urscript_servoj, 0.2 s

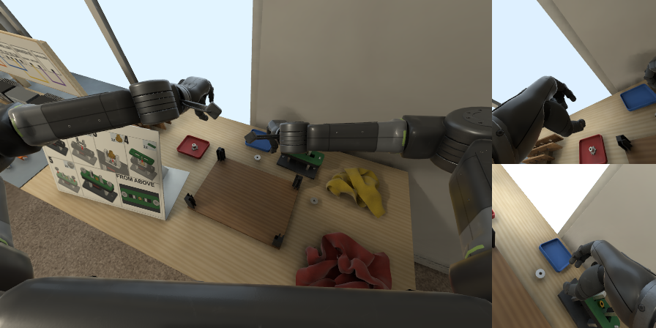R joints 82 32 -105 107 29 -67 92, 508 -72 109, 14 3 -99, 99 6 14, 38, tips 15 21 124, 24 74 125, 6 74 125, -10 41 65, -21 40 59. L joints 82 50 -86 121 30 -65 71, 515 130 252, 36 -6 -93, -91 21 -36, 26, tips 15 -18 125, 15 -75 126, 6 -43 74, -10 -40 66, -21 -39 60. Torso joints 344. Base. Head 2 55. Camera 69 3 624, 56 2 -83, 4 -100 0
servoj([1.4249, 0.5535, -1.8251, 1.8648, 0.5031, -1.1665, 1.5972]) # right
rq_move(153) # right
set_thumb([0.015, 0.021, 0.124]) # right
set_index([0.024, 0.074, 0.125]) # right
set_middle([0.006, 0.074, 0.125]) # right
set_ring([-0.010, 0.041, 0.065]) # right
set_little([-0.021, 0.040, 0.059]) # right
servoj([1.4362, 0.8648, -1.4948, 2.1206, 0.5288, -1.1392, 1.2359]) # left
rq_move(186) # left
set_thumb([0.015, -0.018, 0.125]) # left
set_index([0.015, -0.075, 0.126]) # left
set_middle([0.006, -0.043, 0.074]) # left
set_ring([-0.010, -0.040, 0.066]) # left
set_little([-0.021, -0.039, 0.060]) # left
set_torso([0.344])
set_base([0.000, 0.000, 0.0000])
set_head([0.0363, 0.9611])

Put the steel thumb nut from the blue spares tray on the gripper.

servoj([1.4119, 0.4537, -1.8688, 1.6898, 0.6334, -0.9639, 1.3890]) # right
rq_move(168) # right
set_thumb([0.015, 0.022, 0.124]) # right
set_index([0.024, 0.073, 0.125]) # right
set_middle([0.006, 0.073, 0.125]) # right
set_ring([-0.010, 0.041, 0.066]) # right
set_little([-0.021, 0.039, 0.059]) # right
servoj([1.4341, 0.8652, -1.4956, 2.1207, 0.5261, -1.1379, 1.2371]) # left
set_middle([0.006, -0.043, 0.073]) # left
set_ring([-0.010, -0.040, 0.065]) # left
set_torso([0.345])
set_base([0.000, 0.000, 0.0003])
